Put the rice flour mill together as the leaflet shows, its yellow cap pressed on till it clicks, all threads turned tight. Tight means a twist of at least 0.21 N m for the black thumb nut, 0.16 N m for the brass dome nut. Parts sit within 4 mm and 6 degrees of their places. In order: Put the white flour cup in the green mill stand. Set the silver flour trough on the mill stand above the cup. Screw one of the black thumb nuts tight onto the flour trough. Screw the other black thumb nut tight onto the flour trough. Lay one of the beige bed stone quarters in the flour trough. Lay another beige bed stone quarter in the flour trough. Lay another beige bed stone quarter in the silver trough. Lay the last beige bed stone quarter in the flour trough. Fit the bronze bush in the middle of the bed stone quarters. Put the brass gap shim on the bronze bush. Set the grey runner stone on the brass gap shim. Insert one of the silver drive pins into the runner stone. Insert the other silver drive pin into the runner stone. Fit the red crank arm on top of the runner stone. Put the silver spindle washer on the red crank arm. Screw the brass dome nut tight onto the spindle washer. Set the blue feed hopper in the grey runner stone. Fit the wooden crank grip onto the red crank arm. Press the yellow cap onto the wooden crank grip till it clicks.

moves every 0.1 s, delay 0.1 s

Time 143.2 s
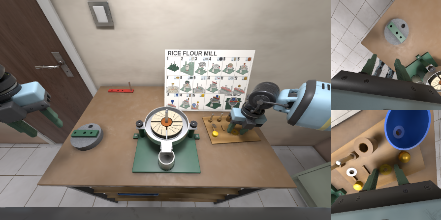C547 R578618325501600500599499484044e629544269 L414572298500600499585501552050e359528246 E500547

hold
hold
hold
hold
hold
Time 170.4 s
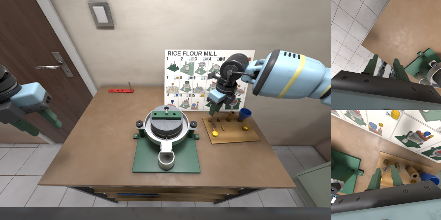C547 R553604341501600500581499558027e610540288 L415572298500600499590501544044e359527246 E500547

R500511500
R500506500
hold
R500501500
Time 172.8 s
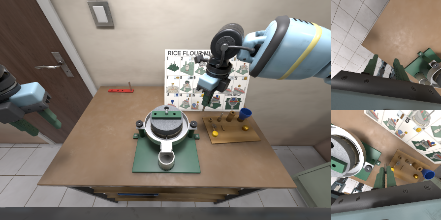C547 R534579332501600501570498571007e601527291 L415572298500600499590501544044e359526246 E500547

R452467478499487500500
R453469479500488500500
R462477483500490500500
R473487488500493500500
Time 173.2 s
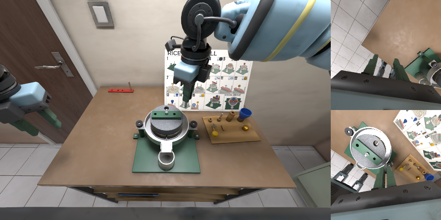C547 R513565323501600501555498583007e585519296 L415572298500600499590501544044e359526246 E500547

R487497494500496500500
R496504498e497498500
hold
hold
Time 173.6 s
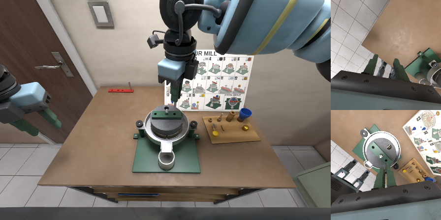C547 R506562319502600501549498587007e579517296 L415572298500600499590501544044e359526246 E500547

R500500500
hold
hold
R501509501499500501500
R501517501
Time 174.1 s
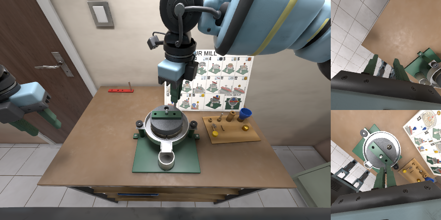C547 R506563319501600501549499587007e579517296 L415572298500600499590501544044e359526246 E500547

R501519501500500501500
R501515501
R501508501
R500502500
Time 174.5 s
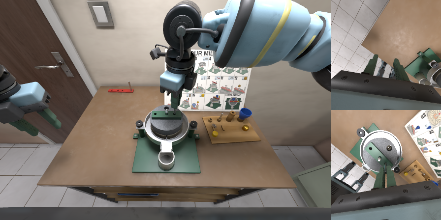C547 R506570319500600501549500587007e581521297 L415572298500600499590501544044e359526246 E500547

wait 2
R500500500
hold
R500501500
R500503500
R500505500
R500505500
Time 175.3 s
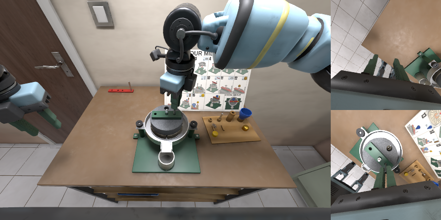C547 R506571319500600501549500587007e581521297 L415572298500600499590501544044e359526246 E500547

R500503500
hold
hold
R500507500
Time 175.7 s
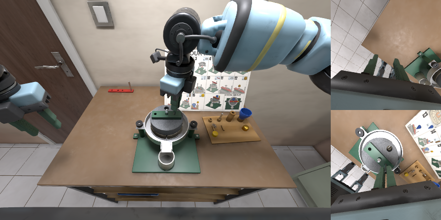C547 R506572319500600501549500587007e581522298 L415572298500600499590501544044e359526246 E500547

R501513500
R501514500
R500512500
R500510500
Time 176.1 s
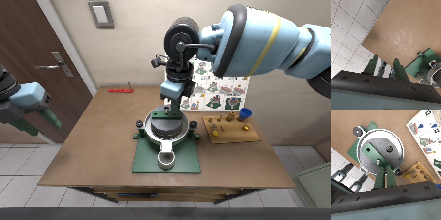C547 R506577319500600501549500587007e582524298 L415572298500600499590501544044e359526246 E500547

R500506500
hold
R500502500
hold
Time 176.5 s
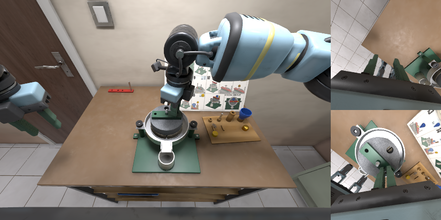C547 R506579319500600501549499587007e582526298 L415572298500600499590501544044e359526246 E500547

hold
R500500500
hold
hold
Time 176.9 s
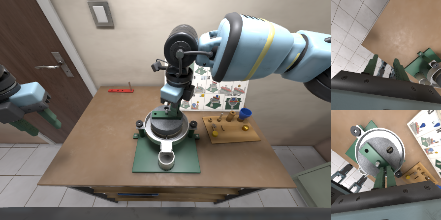C547 R506579319500600501549500587007e582526298 L415572298500600499590501544044e359526246 E500547

hold
R500500500500500500513
hold
hold
hold
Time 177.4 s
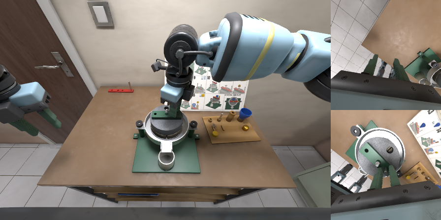C547 R506579319500600501549500587020e582526298 L415572298500600499590501544044e359526246 E500547

hold
hold
hold
hold
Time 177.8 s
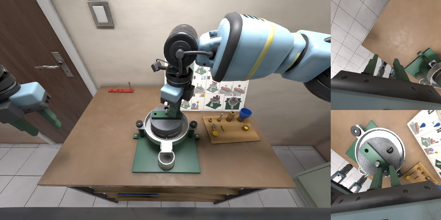C547 R506579319500600501549500587020e582526298 L415572298500600499590501544044e359526246 E500547

R500499500
R500492500
R501483500
R507474502
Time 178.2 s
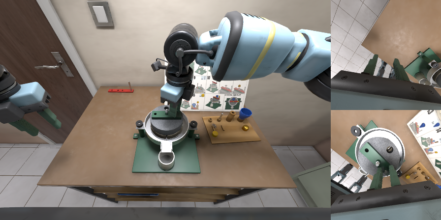C547 R506578319500600501549500587020e582525298 L415572298500600499590501544044e359526246 E500547

R515472506500502500500
R526487510500509500500
R537505514500516500503
R545517517500518500500
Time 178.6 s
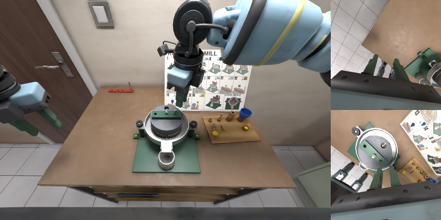C547 R513569322500600501554499584020e586521296 L415572298500600499590500544044e359526246 E500547

R548522519500518500503
R549524518499517499500e532511487
R550523519500517499500
R549523519500517499500
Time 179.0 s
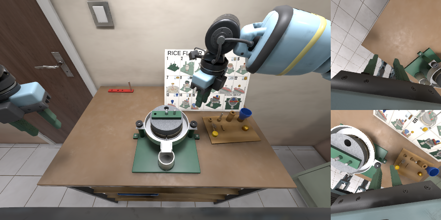C547 R533577330500600500574500567024e601527291 L415572298500600499590500544044e359526246 E500547

R550524519500517499500
R547522518500517500503
R544521517500516500500
R531517512501511499500
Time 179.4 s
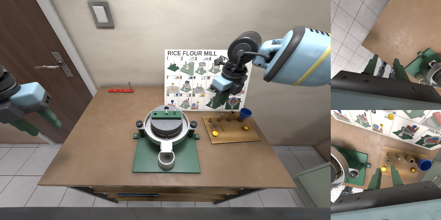C547 R555587338501600500589499545027e612533285 L415572298500600499590500544044e359526246 E500547

R519515507501506499500
R508511504
R502507501500501500500
R500503500
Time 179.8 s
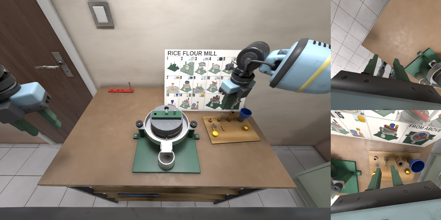C547 R564594342502600501594498535027e615536283 L415572298500600499590500544044e359526246 E500547

hold
hold
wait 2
R500507500
R501515500
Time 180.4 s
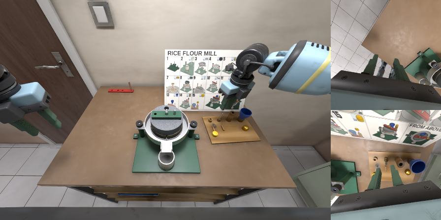C547 R564595342501600500594498535027e615536283 L415572298500600499590501544044e359526246 E500547

R501522500e500507501
R501525500e500508501
R500521500e499506501
R500515500e499506501
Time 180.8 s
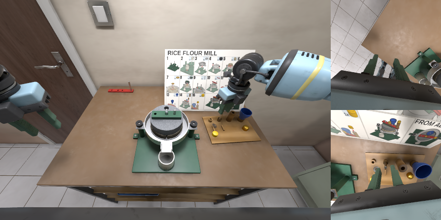C547 R565603342502600500594498535027e615539283 L415572297500600499590501544044e359526246 E500547

R500510501
R501508500
hold
hold
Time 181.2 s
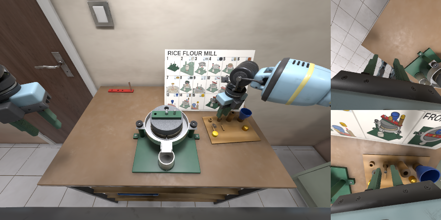C547 R565608342501600500594498535027e615542284 L415572298500600499590501544044e359526246 E500547

hold
R500500500500500500480
hold
hold
hold
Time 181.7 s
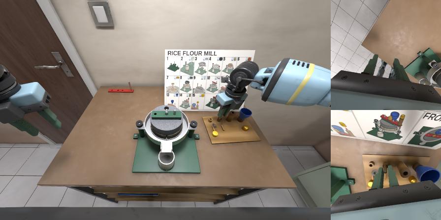C547 R565609342501600501594498535008e615542284 L415572298500600499590501544044e359526246 E500547

hold
R500500500500500500497
hold
hold
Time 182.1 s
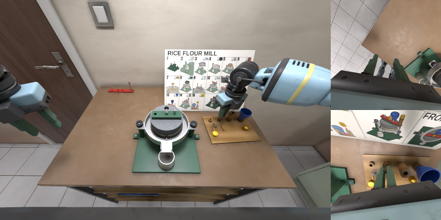C547 R565609342501600501594498535007e615542284 L415572298500600499590501544044e359526246 E500547

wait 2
R499490500
R499478499
R497466499
R494461498
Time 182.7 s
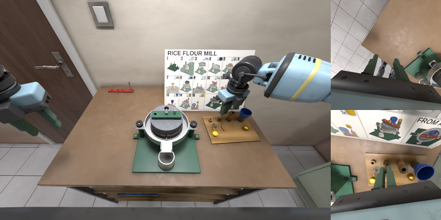C547 R565602342501600501594498535007e615540283 L415572298500600499590501544044e359526246 E500547

R487459496
R480462494499498500500
R470465491499492500500e485480508
R460468488500486500500
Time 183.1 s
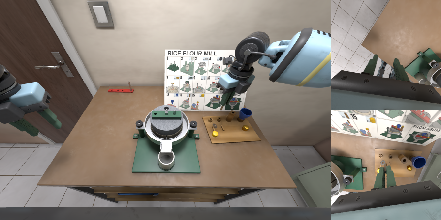C547 R558585340501600500593499537007e613533284 L415572298500600499590501544044e359527246 E500547

R452473486500484500500
R447479485500484500500
R445478484500485500500
R445478484500485500500
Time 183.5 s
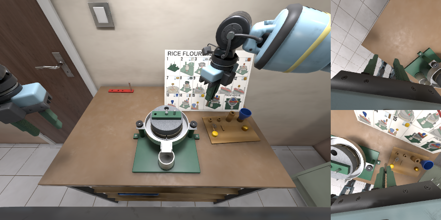C547 R536574334501600501581498558007e603526290 L415573298500600499590501544044e359527246 E500547

R445478484500486500500e460484513 Le500501500
R445479484500486500500e457484511
R445479484500486500500e456484508
R446479484499485501500
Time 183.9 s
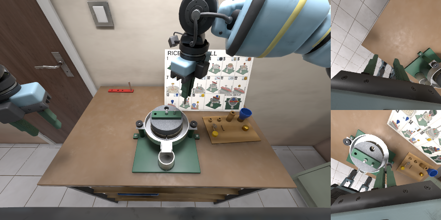C547 R512564326502600501567498574007e585519296 L415572297500600499590501544044e359526246 E500547

R451481486500485501500
R457489487500486500500
R469501491500491500500
R482513495
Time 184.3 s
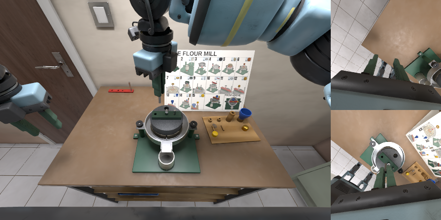C547 R492558320501600501550499587007e567515298 L415573298500600499590501544044e359527246 E500547

R493514499
R499510500
hold
hold
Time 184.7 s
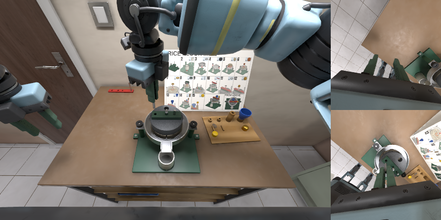C547 R489563319501600501549499587007e563517299 L415572298500600499590501544044e359526246 E500547

hold
R500500500
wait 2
R501508500
R502516501500500501500
R502518501
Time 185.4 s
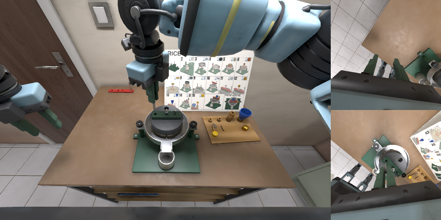C547 R489565319501600501549499587007e563518299 L415572298500600499590500544044e359527246 E500547

R501515501
R500508500
hold
R500500500
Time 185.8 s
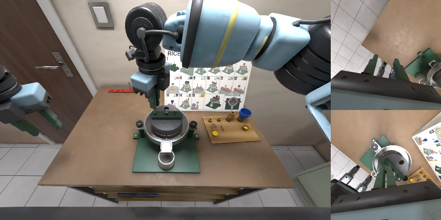C547 R489571320500600501549499587007e565521300 L415572298500600499590501544044e359527246 E500547

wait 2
R500502500
R500504500
R500505500
R500504500
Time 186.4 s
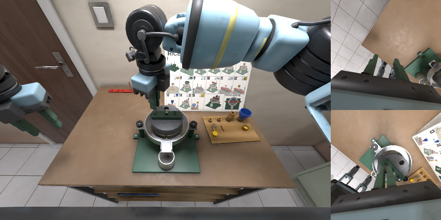C547 R489572320500600501549499587007e565522300 L415572298500600499590501544044e359527246 E500547

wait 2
R500500500
hold
R500501500
R500506500
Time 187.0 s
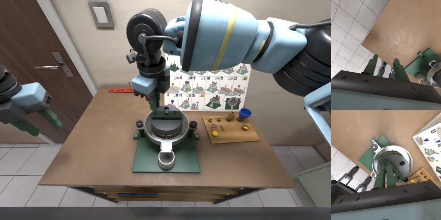C547 R489573320500600501549499587007e565523300 L415572298500600499590501544044e359527246 E500547

R500512500
R500514500
R501513500
R500510500
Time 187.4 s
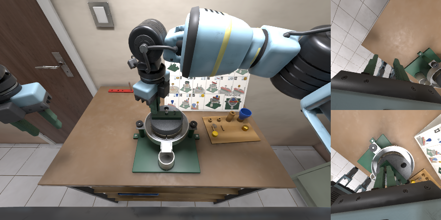C547 R489578320500600501549499587007e565525301 L415572298500600499590501544044e359527246 E500547

R500506500
R500503500
hold
hold
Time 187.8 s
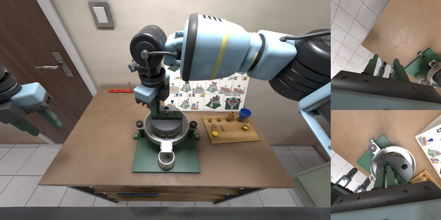C547 R489580320500600501549499587007e565526301 L415572298500600499590501544044e359527246 E500547

R500500500
hold
hold
hold
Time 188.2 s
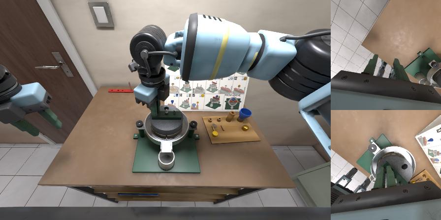C547 R489580320500600501549499587007e565526301 L415573298500600499590501544044e359527246 E500547

R500500500500500500513
hold
hold
hold
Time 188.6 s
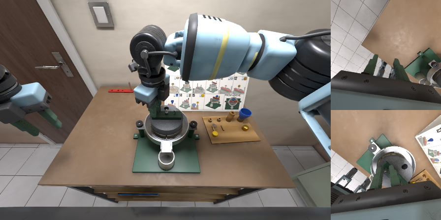C547 R489580320500600501549499587020e565526301 L415572298500600499590501544044e359527246 E500547

hold
hold
R500491500 L504503515502502501500
R502482500500501500500 L508506532505504501497
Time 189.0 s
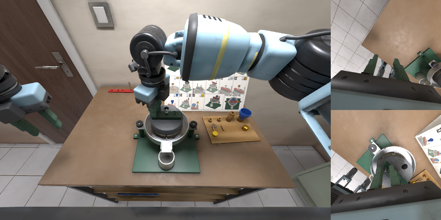C547 R489579320500600501549499587020e565526301 L415573298500600499590500544044e359527246 E500547

R509477498501505500500 L513509546506506501500
R520480496500509500500 L516510555508507502500e520488534
R534487492500516500500 L517511560509507502500e524490537
R547495489500522500500 L517511561509508502497e525495536
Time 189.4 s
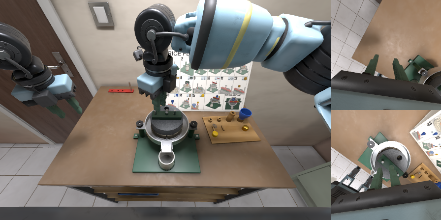C547 R495570318500600501557499582020e569522299 L420577319497600509593499536041e366523258 E500547

R555499487500526500500 L518512562509508501500e528497536
R557501486499528500500 L518512561509508501500
R557500486499528499500 L517510561509508502500
R558500486500528499500 L517511562509508502496
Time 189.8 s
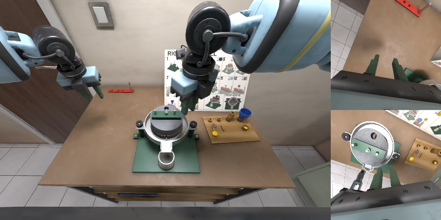C547 R519570313500600501585499553020e591520294 L428582346497598521597498524038e377521274 E500547

R558500486500528499500 L517511562510508502500
R559500485499528500500e550502464 L517511561510508501500
R558500485499528500500 L518511561509508501500
R556500486500528500500 L517511561509507502497
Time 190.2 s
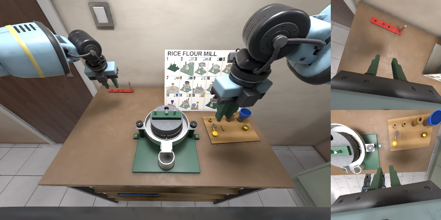C547 R544570307501600501599499513020e614521281 L435587372498594533599498512034e392526288 E500547

R551501488500525499500 L515510554508507502500
R546500489500522499500 L513508548508506501500
R544499489499521500500 L511508541507505501500
R548499489499523500500 L509509533506504501500
